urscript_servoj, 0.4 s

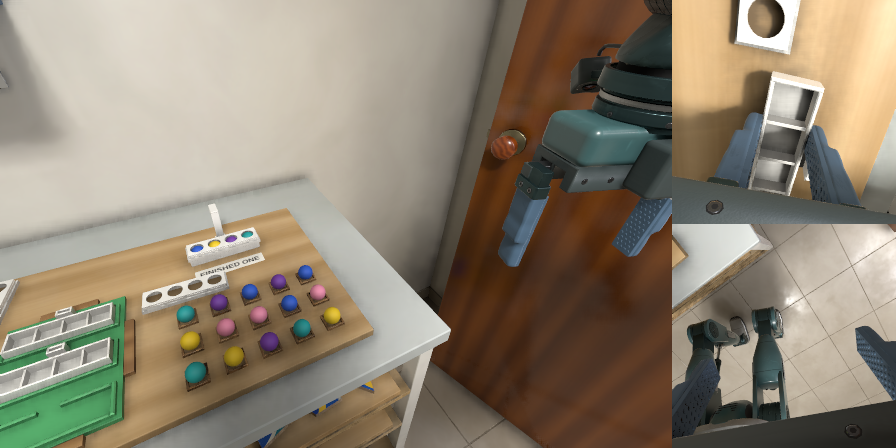R joints 129 65 -96 122 -60 106 -119, 323 -258 256, 0 0 -100, 0 -100 0, 110. L joints 121 111 -113 98 -100 97 93, 262 606 51, 1 1 -100, -97 -25 -1, 35. Torso joints 355. Base. Camera 116 -10 449, 81 -10 -58, -12 -99 0
servoj([2.2461, 1.1261, -1.6671, 2.1304, -1.0414, 1.8434, -2.0772]) # right
rq_move(0) # right
servoj([2.1091, 1.9413, -1.9750, 1.7112, -1.7493, 1.6904, 1.6185]) # left
rq_move(173) # left
set_torso([0.355])
set_base([0.000, 0.000, 0.0000])

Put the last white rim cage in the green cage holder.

servoj([2.1222, 1.9295, -1.9451, 1.8576, -1.7154, 1.7560, 1.2750]) # left
rq_move(177) # left
